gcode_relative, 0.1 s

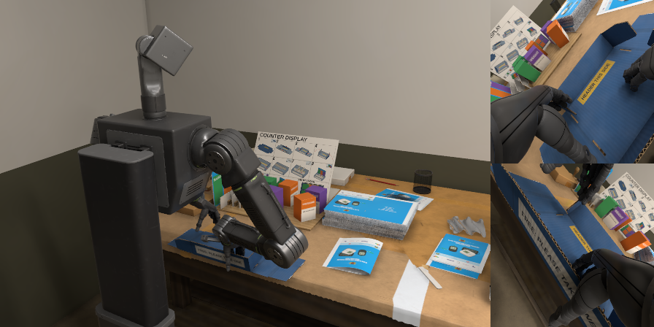R 324 -39 814, -2 -1 -100, 95 32 -3, 78, tips 13 -5 105, 17 83 105, 3 88 104, -10 77 102, -23 78 91. L 385 98 893, -14 4 -99, -95 26 14, 81, tips 12 11 103, 19 -89 104, 3 -90 105, -11 -91 102, -24 -88 86. Base. Camera -857 -834 1672, 81 49 -33, 51 -86 -3

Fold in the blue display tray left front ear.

T1 G91 G1 X0.0 Y0.0 Z0.0 A0.0 B0.0 C0.0 S64.0
T2 G91 G1 X-19.6 Y8.5 Z1.0 A-0.5 B-1.2 C0.0 S80.6
